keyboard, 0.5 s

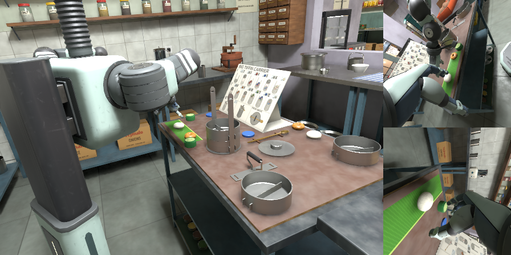R -101 393 1174, 54 82 20, -37 1 93, 47, tips 12 -2 104, 12 80 105, 6 37 62, -8 34 55. L -312 301 1170, 1 100 -2, -96 2 26, 81, tips 13 11 103, 20 -86 105, 5 -90 105, -8 -34 55. Base. Camera 1268, -3 37 93, 100 9 0

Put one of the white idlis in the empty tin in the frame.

R> a11 f28 w22 i1 l2 x1
